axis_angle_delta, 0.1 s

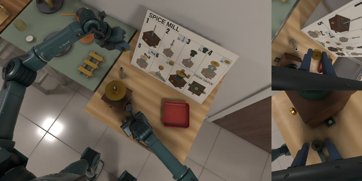R 422 11 17, 17 46 -87, 94 -34 0, 46. L 643 158 221, 30 -41 -86, 36 -79 50, 25. Base. Camera 304 -106 927, 27 17 -95, 52 -86 0

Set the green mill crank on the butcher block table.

right position: 0.0 0.0 0.0; rotation: -0.96 0.27 -0.08 0.1
left position: 0.0 0.0 0.0; gripper: 1.5
base: 0.0 0.0 0.0
